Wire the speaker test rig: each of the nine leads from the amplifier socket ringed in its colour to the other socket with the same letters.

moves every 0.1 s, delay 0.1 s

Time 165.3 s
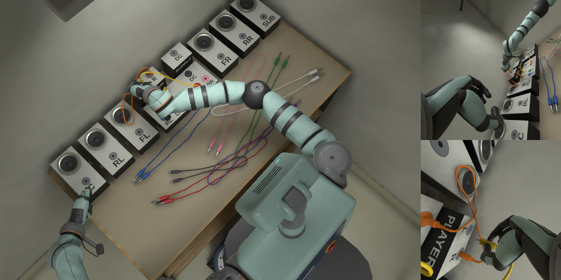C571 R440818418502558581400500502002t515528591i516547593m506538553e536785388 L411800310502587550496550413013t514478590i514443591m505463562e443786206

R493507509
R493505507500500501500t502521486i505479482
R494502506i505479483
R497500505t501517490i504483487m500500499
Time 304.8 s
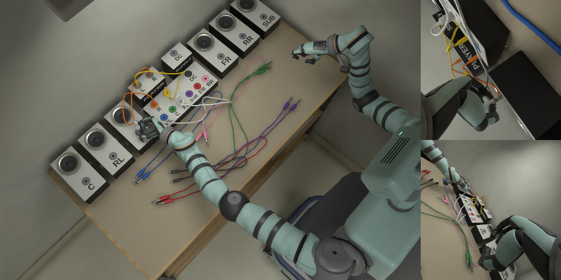C571 R575800428475597505406474522012t514522590i514557592m506536562e637827403 L435837380404527489510497401002t512471590i515451593m506462553e518798304

Lt506478485i506524481
L504500498t505480487i505522484m500501501
L505495499t503490494i502511492m500501504
Lt502501499i500498497m500503507
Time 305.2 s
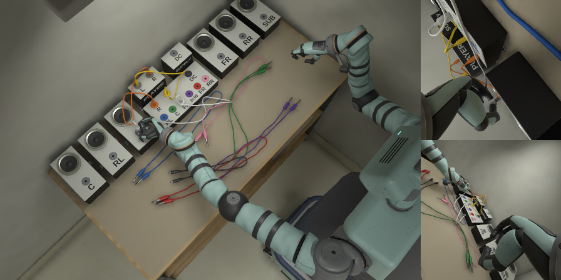C571 R575800428475597505406474522012t514522590i514557592m506536562e637827403 L435838380404527489510497401002t513471591i515451593m506462553e517798304

L505495498t502505499i500494498m500501507
L504492498t501505500i499493499m500500506
L501489497i499495500
L500489497t500502500i500498500
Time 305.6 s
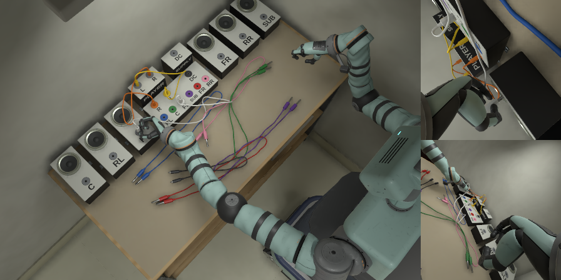C571 R575800428475597506406474522012t514522590i514557592m506536562e637827403 L435836380404527489510497401007t515475590i515447591m506464560e516797303

L500490498
L500493497i500501500
L501496497
hold
